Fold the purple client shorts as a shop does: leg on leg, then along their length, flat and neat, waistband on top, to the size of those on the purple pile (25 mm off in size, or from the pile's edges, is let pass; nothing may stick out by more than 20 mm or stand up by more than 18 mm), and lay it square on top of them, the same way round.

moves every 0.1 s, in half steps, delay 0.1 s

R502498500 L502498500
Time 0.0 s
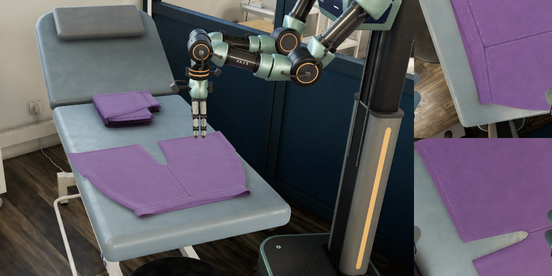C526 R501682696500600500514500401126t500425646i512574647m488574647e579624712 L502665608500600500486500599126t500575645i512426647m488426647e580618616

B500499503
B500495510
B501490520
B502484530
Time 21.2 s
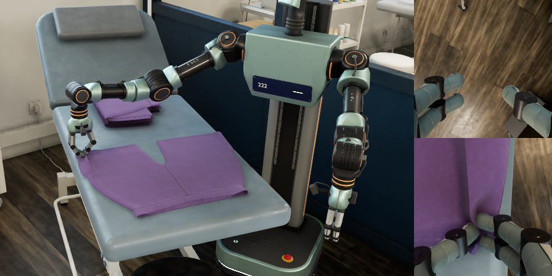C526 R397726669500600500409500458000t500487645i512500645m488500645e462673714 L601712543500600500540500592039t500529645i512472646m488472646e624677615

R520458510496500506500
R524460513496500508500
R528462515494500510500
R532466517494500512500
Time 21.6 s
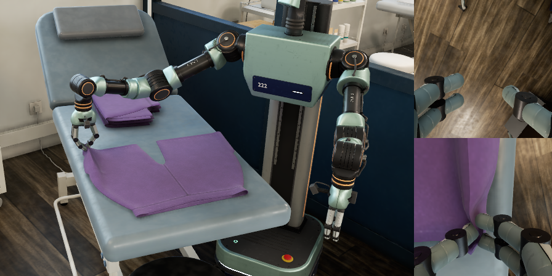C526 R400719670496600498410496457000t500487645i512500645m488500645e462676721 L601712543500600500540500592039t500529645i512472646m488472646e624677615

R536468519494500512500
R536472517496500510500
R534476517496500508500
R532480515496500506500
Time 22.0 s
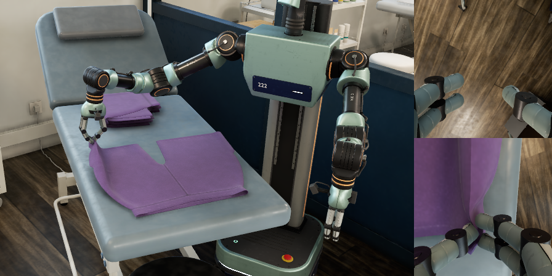C526 R406713673488599494410487458000t500487645i512500645m488500645e461677736 L601712543500600500540500592039t500529645i512472646m488472646e624677615

R522488511
R510494504498500502500
hold
hold
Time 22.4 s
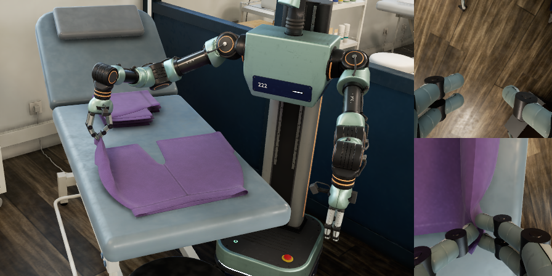C526 R410711675485599493411483458000t500488645i512500645m488501645e460675744 L601712543500600500540500592039t500529645i512472646m488472646e624677615

hold
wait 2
R500498502
hold
hold
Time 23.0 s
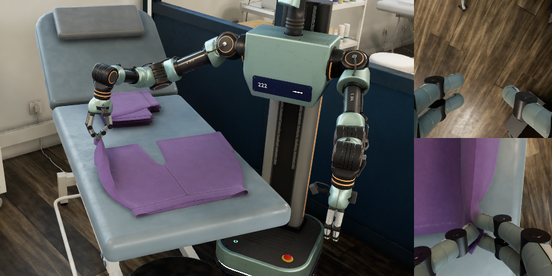C526 R410711675485598492411483458000t500488645i512500645m488501645e460675744 L601712543500600500540500592039t500529645i512472646m488472646e624677615

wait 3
R504496500 B500500499
R506496496 B500500498
R506496492500498500500 B501500496
R506498488 B501499495
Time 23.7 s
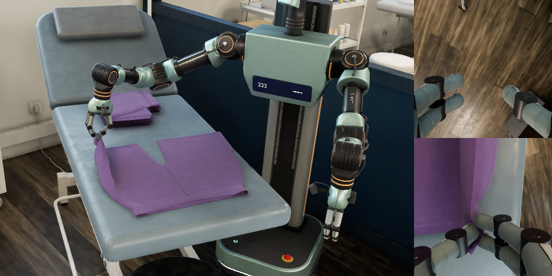C526 R410711675484598492411483458000t500488645i512500645m488501645e461675744 L600712543500600500540500592039t500529645i512472646m488472646e624677615

R508498486500498500500 B501499493
R510498484500496500500 B501499492
R510496480 B501499491
R513496476500496500500 B501499490
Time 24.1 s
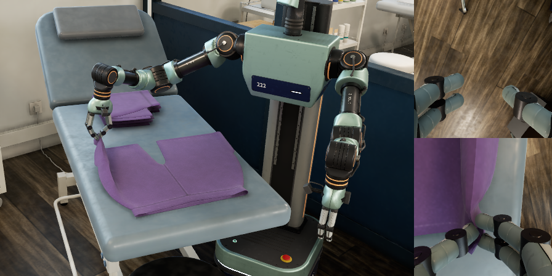C526 R410711675485599492411483458000t500488645i512500645m488501645e461677742 L596712542500600500542500591039t500529645i512472646m488472646e622677614

R515498472500496500500 B501499489
R515498470500494502500 B502499487
R515498468500494502500 B502499486
R517498466500494500500 B502499485
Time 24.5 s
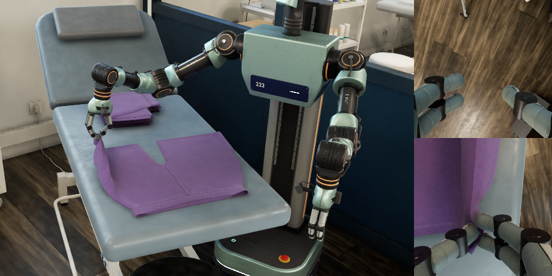C526 R410711674484598492411483458000t500488645i512500645m488501645e463681739 L589712542500600500545500589039t500529645i512472646m488472646e617677613

R519498464500494500500 B502499484
R521496460500494500500 B502498482
R521498458500492500500 B502498481
R521498453498492500500 B502498480
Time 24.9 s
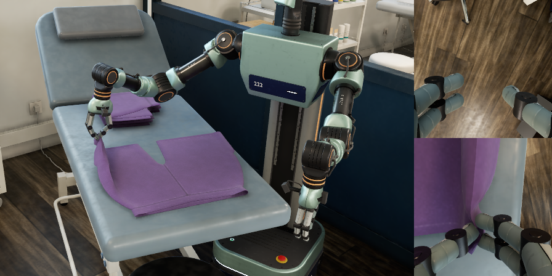C526 R410711675485599493411483458000t500488645i512500645m488501645e465684736 L580712542500600500549500587039t500529645i512472646m488472646e612677612

R523498453500492500500 B503498480
R525496451500492500500 B503498479
R525498449500490502500 B503498478
R525498449500490502500 B502498478
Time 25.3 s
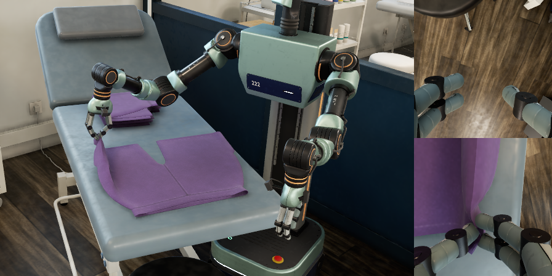C526 R410711674485599493411483458000t500488645i512500645m488501645e467686733 L568712542500600500554500584039t500529645i512472646m488472646e604677610

R527496447500490500500 B503498477
R527496445500492500500 B503498476
R527498441498490500500 B503497474
R525500441498490500500 B503497475
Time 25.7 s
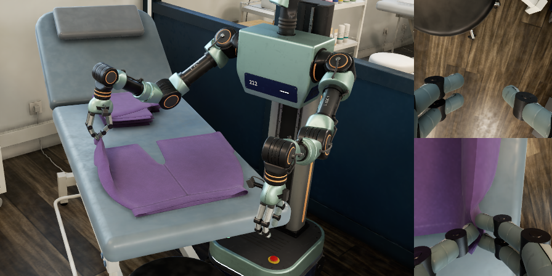C526 R410711674485599493411483458000t500488645i512500645m488501645e470688729 L554712543500600500560500580039t500529645i512472646m488472646e595677609

R527498443500490500500 B503497474
R529498441500490500500 B503498474
R530496439500490500500 B503498473
R530496439500490502500 B504498474
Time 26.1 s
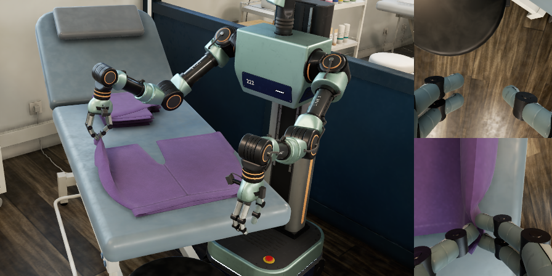C526 R410711675485599492411483458000t500488645i512500645m488501645e472688727 L540712546500600500565500576039t500529645i512472646m488472646e585677609

R530496439500490502500 B504497474
R530500439498488500500 B503497474
R528498439498488500500 B503497473
R529498441500490500500 B503498473
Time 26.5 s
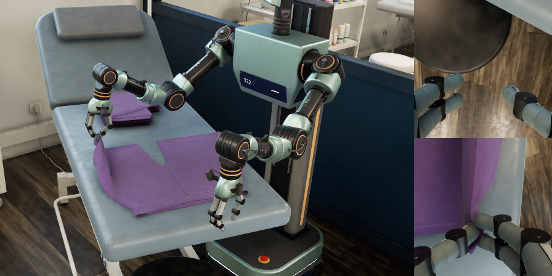C526 R410711674485599492411483458000t500488645i512500645m488501645e475687724 L525712550500600500571500571039t500529645i512472646m488472646e575677609

R530496439500490500500 B503498473
R527498441500490500500 B503498475
R529496441500490500500 B503497474
R527498443500490500500 B503497475
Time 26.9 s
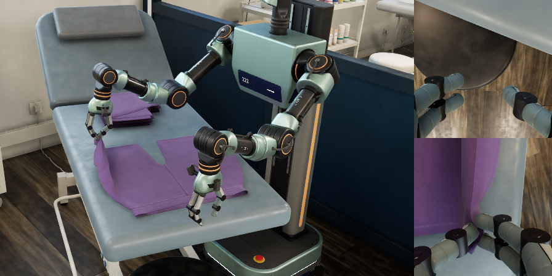C526 R410711674485599493411483458000t500488645i512500645m488501645e477685723 L510712554500600500576500565039t500529645i512472646m488472646e564677610

R525498443498490500500 B503498475
R527498445498490500500 B503498475
R525496445500490502500 B503498476
R525498447500490502500 B503498477
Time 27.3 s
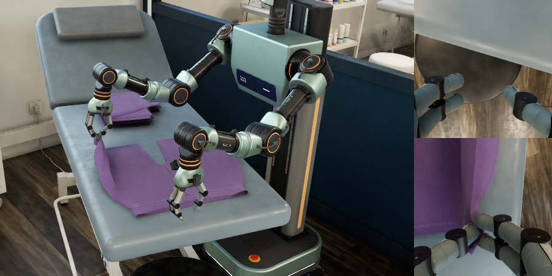C526 R410711675485599492411483458000t500488645i512500645m488501645e479683722 L497712560500600500580500559039t500529645i512472646m488472646e555677611

R525498451500492500500 B503498478
R525498451500492500500 B503498478
R523496453498492500500 B503498479
R521498455498492500500 B503498480
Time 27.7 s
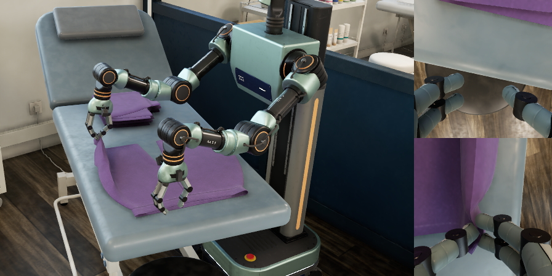C526 R410711674485599493411483458000t500488645i512500645m488501645e481680722 L485712566500600500584500554039t500529645i512472646m488472646e546677613

R521498458500492500500 B502498481
R519498458500492500500 B502498482
R519498462500494500500 B502498483
R517496464500494500500 B502499484
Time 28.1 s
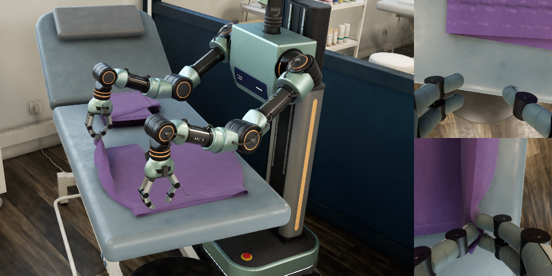C526 R410711675485599492411483458000t500488645i512500645m488501645e482677722 L476712571500600500587500550039t500529645i512472646m488472646e539677615

R517498468500494500500 B502499485
R515496470498494502500 B502499486
R515498472498496502500 B502499488
R513498476500496500500 B501499489
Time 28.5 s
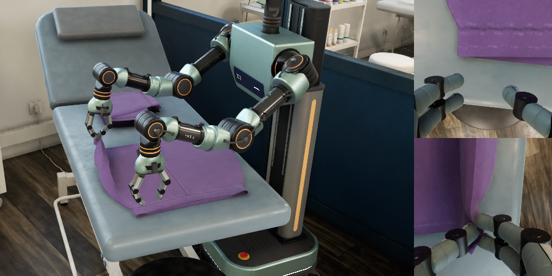C526 R410711675484598492411483458000t500488645i512500645m488501645e482675723 L469712576500600500589500546039t500529645i512472646m488472646e533677617

R512498480500496500500 B501499490
R510498482500496500500 B501499491
R508498486 B501499493
R506496488500498500500 B501499494
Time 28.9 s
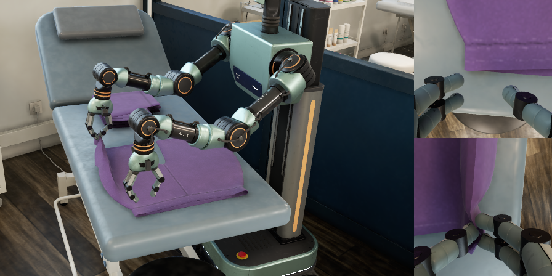C526 R410711675485599493411483458000t500488645i512500645m488501645e483674723 L464712579500600500590500543039t500529645i512472646m488472646e530677619

R506496492 B500500496
R506496496 B500500497
R504498498
hold
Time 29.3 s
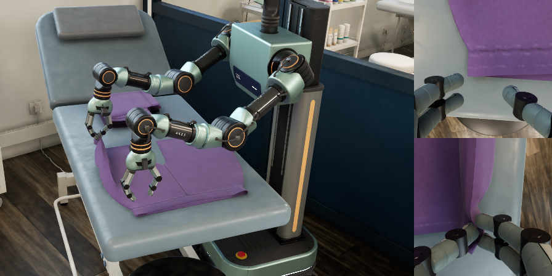C526 R410711675485599493411483458000t500488645i512500645m488501645e483673723 L462712580500600500591500542039t500529645i512472646m488472646e528677620

hold
R502498502
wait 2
L498522506
L492546508
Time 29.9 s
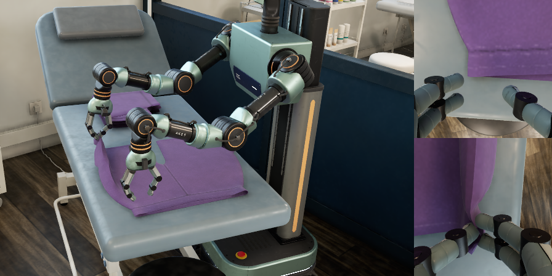C526 R410711675485599493411483458000t500488645i512500645m488501645e483672723 L462712580500600500591500542039t500529645i512472646m488472646e528677620

L490560512
L490552510
L496534508
L500512504
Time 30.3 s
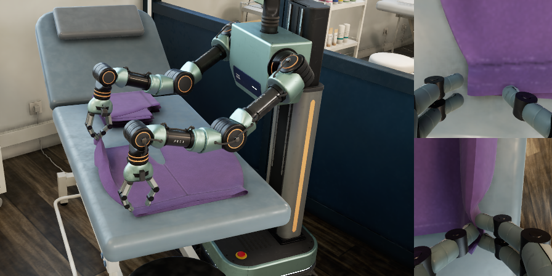C526 R410711675485599493411483458000t500488645i512500645m488501645e483672723 L460724582500600500591500542040t500529645i512472646m488472646e528679622

hold
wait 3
L500496504
hold
hold
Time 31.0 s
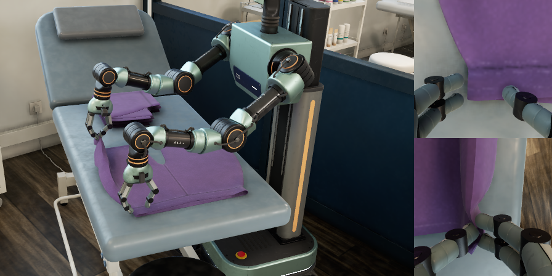C526 R410711675485599493411483458000t500488645i512500645m488501645e483672723 L460724582500600500591500542040t500529645i512472646m488472646e528679622

hold
L502498502
L502502502
L502504502
L502506502
L502506502
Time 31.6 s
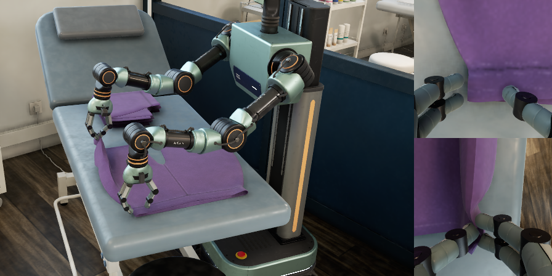C526 R410711675485599493411483458000t500488645i512500645m488501645e483672723 L460725582500600500591500542040t500529645i512472646m488472646e528679622

L504506502
L504506502
L502504500
L502504500
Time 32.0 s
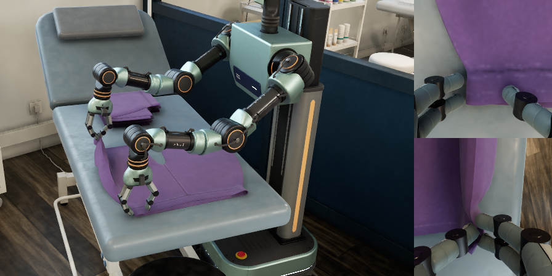C526 R410711675485599493411483458000t500488645i512500645m488501645e483672723 L460727582500600500591500542039t500529645i512472646m488472646e528680622

L502504502
L504508502
L502498502
hold
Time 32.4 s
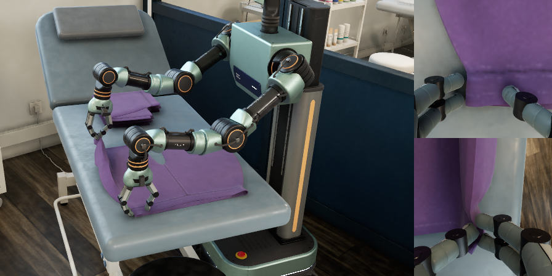C526 R410711675485599493411483458000t500488645i512500645m488501645e483672723 L460728582500600500591500542039t500529645i512472646m488472646e528680622

Lt500501501
hold
hold
hold
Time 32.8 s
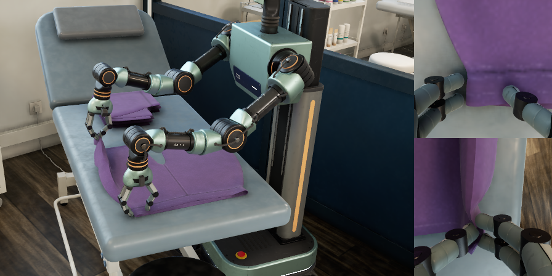C526 R410711675485599493411483458000t500488645i512500645m488501645e483672723 L460727582500600500591500542040t500529646i512472646m488472646e528680622

hold
L502500502
L502502502
hold
L502504502
hold
hold
Lt500501500
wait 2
Lt500496500i500505500m500505500
L506502504
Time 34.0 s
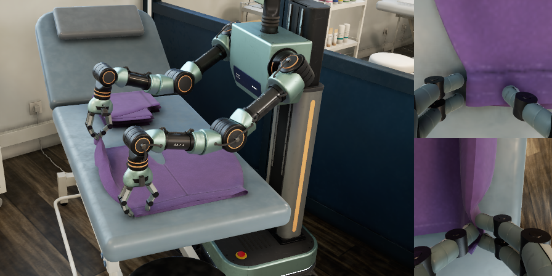C526 R410711675485599493411483458000t500488645i512500645m488501645e483672723 L460728582500600500591500542039t500529645i512472646m488472646e528679622

Lt500496500
L506504504t500496500i500504500m500505500
L506504504t500496500i500504500
L508504504i500504500m500504500
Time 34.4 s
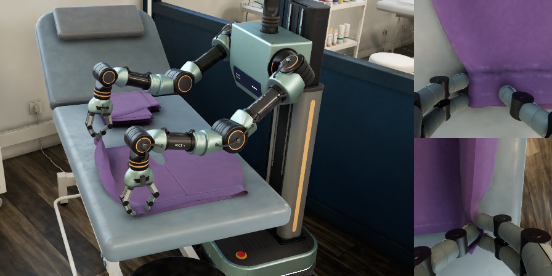C526 R410711675485599493411483458000t500488645i512500645m488501645e483672723 L461728583500600500591500542030t500525645i512478646m488478646e529680622

L508504504t500496500i500505500m500505500
Li500505500m500505500
L506504504t500497501i500505500m500505500
L506504504t500497501i500505500m500505500
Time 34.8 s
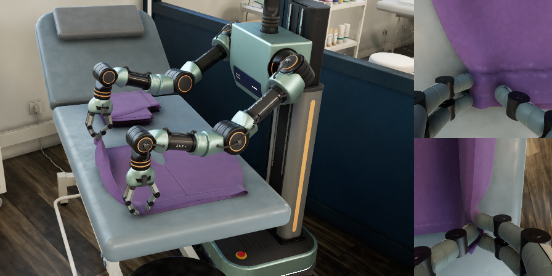C526 R410711675485599493411483458000t500488645i512500645m488501645e483672723 L462728583500600500591500542021t500521645i512483647m488483647e530682623

L508504504t500497501i500505500m500505500
L508504504t500496500i500505500m500505500
L508506504t500496500i500505500m500505500
L506504504t500496501i500506500m500505500
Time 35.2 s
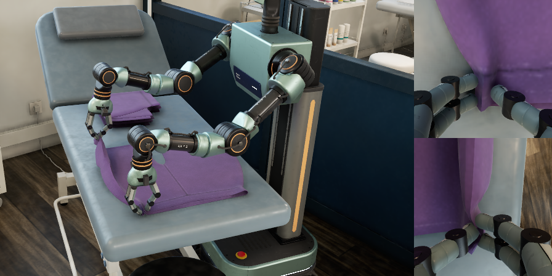C526 R410711675485599493411483458000t500488645i512500645m488501645e483672723 L463728584500600500591500542011t500516645i512487647m488488647e531683623

L506504504t500496501i500506500m500506500
Lt500496501i500506500m500506500
Lt500499500i500507499m500507499
Li500508499m500508499
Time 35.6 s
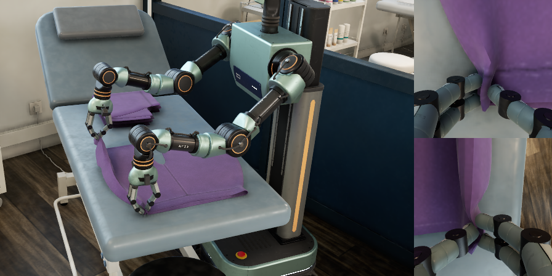C526 R410711675485599493411483458000t500488645i512500645m488501645e483672723 L464727584500600500591500542005t500514646i512492648m488492648e531684623

Lt500498499i500506499m500506499
Lt500486494i500511494m500511494
Lt500474487i500520489m500520489
Lt500466480i500526484m500526484
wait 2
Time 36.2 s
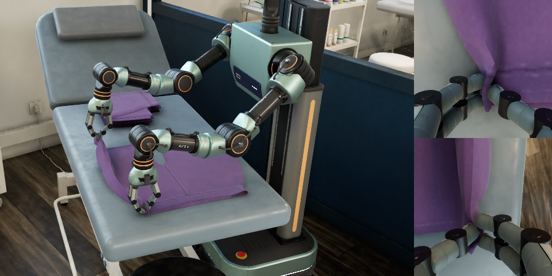C526 R410711675485599493411483458000t500488645i512500645m488501645e483672723 L464727584500600500591500542001t500513645i512494647m488494647e531684623

R504496502 L502498502500500504500
R506490502500500502500 L504488502498500506500
R508488504 L508480502496500510500
R508486504498500504500 L510474504496500510500
R510486506 L514468506496500512500
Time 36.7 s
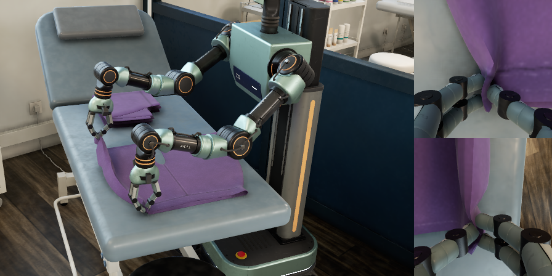C526 R410710675484598493411482458000t500488645i512500645m488501645e483673723 L464726584496600499591504542001t500512645i512494647m488494647e534687623

R510486506 L514466508496500512500
R510486506500500502500 L520466508494500512500
R508486506498500504500 L522464511494500512500
R510486506498500504500 L526464513494500514500
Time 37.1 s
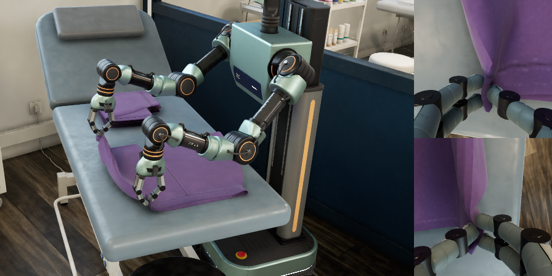C526 R412707676482598492411481459000t500488645i512500645m488501645e485675723 L467720585488599495590513542001t500512645i512494648m488494647e539691623

R510486506 L526464513494500514500
R510484506498500504500 L528466515494500512500
R510484506 L530466515496500510500
R512486506 L532468517496500510500
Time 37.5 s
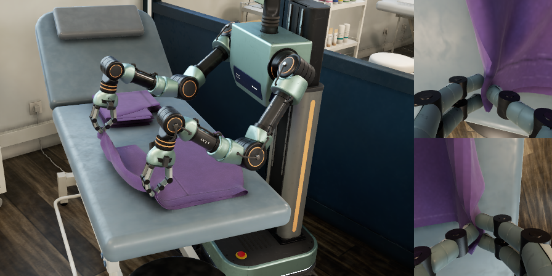C526 R414705677480597491412478459000t500488645i512500645m488501645e487678722 L471713587479597490588523541001t500512645i512493648m488494647e546696622

R510484506500500502500 L534468517496500512500
R508488504 L526478513496500508500
L512488506
hold
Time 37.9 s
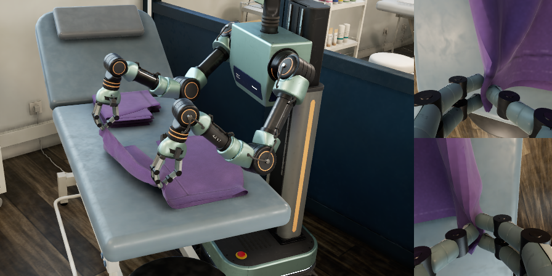C526 R415702677478597490412476459000t500488645i512500645m488501645e489679722 L477707590472595487586531540001t500512645i512493648m488494647e554699620

hold
R500498504
hold
hold
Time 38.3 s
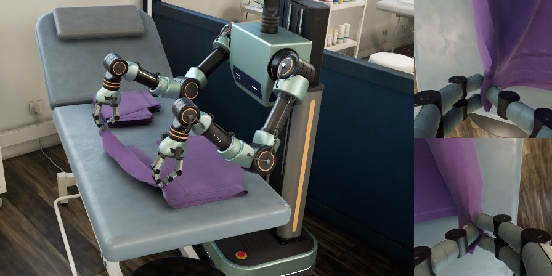C526 R415702677479597490412476459000t500488645i512500645m488501645e489679722 L477707590472595487586531540001t500512645i512493648m488494647e553699620

R500498504
hold
R500496504
hold
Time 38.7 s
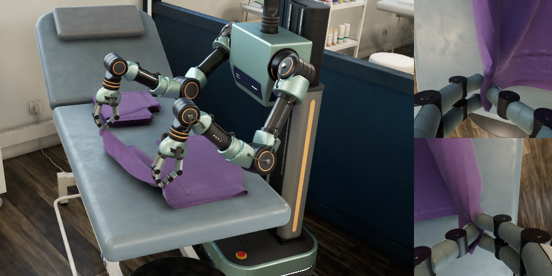C526 R415702678479597490412476459000t500488645i512500645m488501645e489679722 L477707590472595487586531540001t500512645i512493648m488494647e553699620

hold
hold
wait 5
B494500500
B482500500
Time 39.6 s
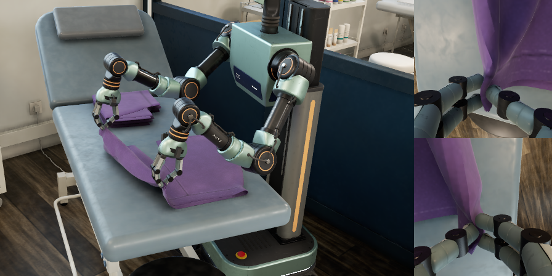C526 R415702678479597490412476459000t500488645i512500645m488501645e489679722 L477707590472595487586531540001t500512645i512493648m488494647e553699620

R504496504498500502500 B466500500
B451500500
B442500500
B436500499
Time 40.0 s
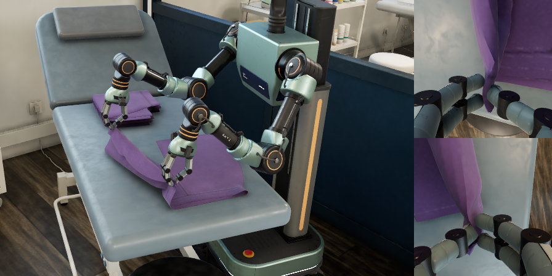C526 R425702682478597490412476459000t500488645i512500645m488501645e500680727 L488707595472595487586531540001t500512645i512493648m488494647e564699624

B437500499
B442500500
B451500500
B463500500
